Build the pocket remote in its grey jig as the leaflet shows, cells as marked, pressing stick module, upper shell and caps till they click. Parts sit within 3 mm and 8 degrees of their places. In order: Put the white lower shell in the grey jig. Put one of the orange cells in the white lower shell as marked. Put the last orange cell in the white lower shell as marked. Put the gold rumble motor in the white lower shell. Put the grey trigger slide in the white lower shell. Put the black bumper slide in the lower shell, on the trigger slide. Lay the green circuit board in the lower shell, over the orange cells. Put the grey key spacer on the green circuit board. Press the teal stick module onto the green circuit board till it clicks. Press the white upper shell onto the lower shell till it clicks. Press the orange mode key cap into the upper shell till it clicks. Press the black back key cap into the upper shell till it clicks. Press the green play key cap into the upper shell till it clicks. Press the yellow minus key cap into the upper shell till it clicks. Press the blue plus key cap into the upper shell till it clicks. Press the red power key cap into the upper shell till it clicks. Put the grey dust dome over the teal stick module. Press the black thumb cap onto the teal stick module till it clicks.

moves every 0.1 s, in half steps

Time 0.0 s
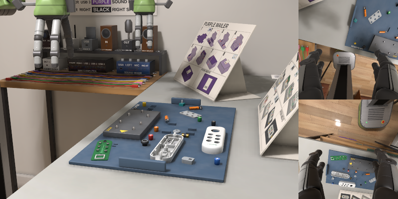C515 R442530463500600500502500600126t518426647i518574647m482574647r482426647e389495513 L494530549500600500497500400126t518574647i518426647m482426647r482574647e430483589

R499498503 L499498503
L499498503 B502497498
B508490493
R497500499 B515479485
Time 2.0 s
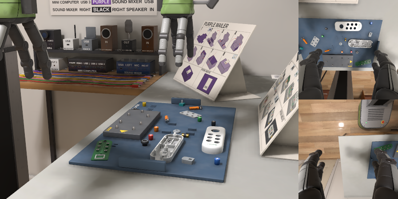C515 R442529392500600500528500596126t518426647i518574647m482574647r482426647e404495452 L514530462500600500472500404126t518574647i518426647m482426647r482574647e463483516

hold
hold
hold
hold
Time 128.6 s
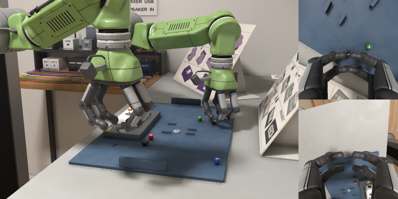C515 R482556408501600500410500544017t519483631i518517630m482517630r482483630e418513448 L546578489501600500466500594006t519511631i518489631m482494629r482506629e478517527

L470466503500516500500
L439462506500538500500
L409462509501556502500
L394466510501566502500
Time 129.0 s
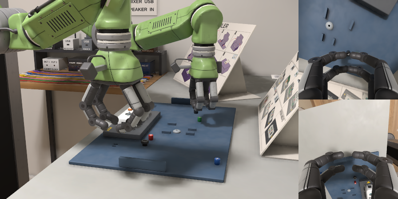C515 R482556408500600500410500544017t519483631i518517630m482517630r482483630e418513448 L531570490501600499497501600005t519510632i518489631m482494629r482506629e468521530

L391470509501570502500
L389476508503570501500
L391480509503570501500
L396486509502566504500
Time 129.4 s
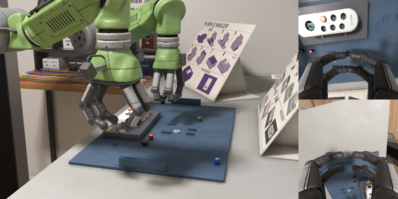C515 R482556408500600500410500544017t519483631i518517630m482517630r482483630e419513448 L508565492502600499547500588005t519510632i518489631m482494629r482506629e451524537

L407492508502560504500
L429502504502546504500
L453508504501530502500
L475510503501516502500
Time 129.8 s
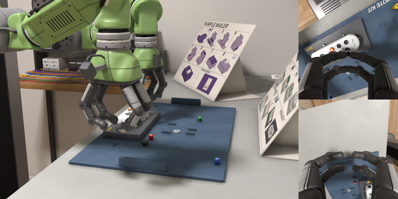C515 R482556408501600500410500544017t519483631i518517630m482517630r482483630e419513448 L495565492501600500570500571005t519510632i518489631m482494629r482506629e440525542

L487508501
L494504501501502502500
L498500501
hold
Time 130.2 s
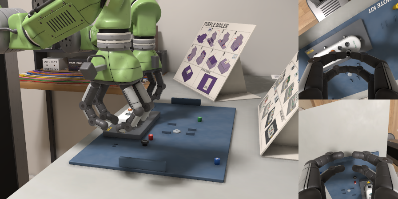C515 R482556408501600500410500544017t519483631i518517630m482517630r482483630e419513448 L494566492500600500572500570005t519510632i518489631m482494629r482506629e440525543

hold
hold
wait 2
L498504501500508500500
L498508501500514500500
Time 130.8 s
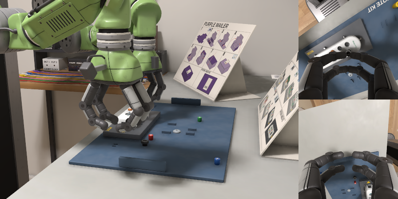C515 R482556408501600500410500544017t519483631i518517630m482517630r482483630e419513448 L494567492500600500574500567005t519510632i518489631m482494629r482506629e440525543

L499512503500512500500
L499514503
L499512503
L498510501
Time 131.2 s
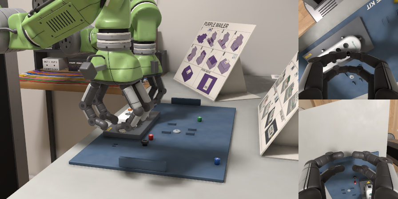C515 R482556408501600500410500544017t519483631i518517630m482517630r482483630e419513448 L494569492500600500577500564005t519510632i518489631m482494629r482506629e440526543

L498510501
L498512501
L499516503
L499516503
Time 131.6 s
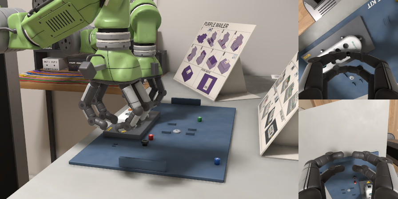C515 R482556409501600500410501544017t519483631i518517630m482517630r482483630e419513448 L494571492500600500577500564006t519510631i518488631m482494629r482506629e440527543

L496516502
L496514502
L497506504
L497496504
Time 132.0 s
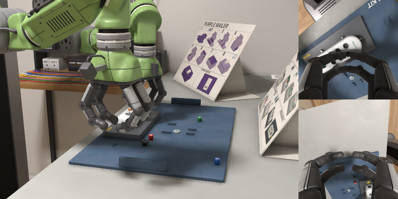C515 R482556408501600500410500544017t519483631i518517630m482517630r482483630e419513448 L494571492500600500577500564006t519510631i518489631m482494629r482506629e440527543

L497492504
L497488504
L498488501
L498494501
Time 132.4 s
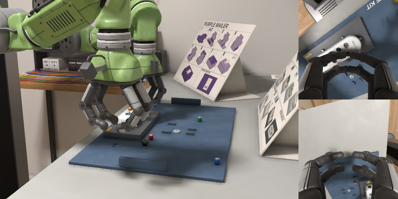C515 R482556408501600500410500544017t519483631i518517630m482517630r482483630e419513448 L494569492500600500577500564005t519510631i518488632m482494629r482506629e440526543

hold
hold
L499506503t500496498i500508496m500505498r500495498
L499510503t500500499i500501500m500501500r500499500
L498504501t500501500i500499500m500499500r500501500
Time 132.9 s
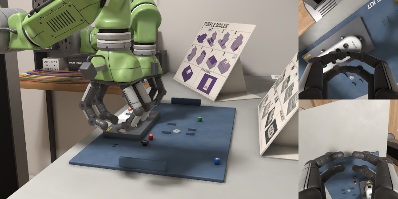C515 R482556408501600500410500544017t519483631i518517630m482517630r482483630e419513448 L494570492500600500577500564006t519510632i518489632m482494630r482506630e440527543

L498492501t500502500i500498500m500498500r500502500
L498486501t500503500i500497500m500498499r500502499
L503480501t500505500i500494500m500493500r500507500
L519480502500506500500i500497499m500493500r500507500
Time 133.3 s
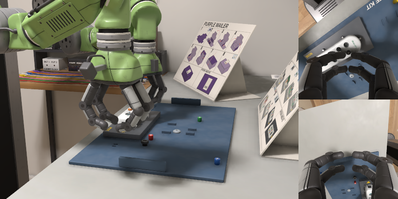C515 R482556408501600500410500544017t519483631i518517630m482517630r482483630e419513448 L494568492500600500576500564012t519514631i518486632m482490630r482509629e440526543

L541482503500512500500t500502499m500494501r500506501
L567490502500520500500
L589500501499526498500
L596508502499530498500
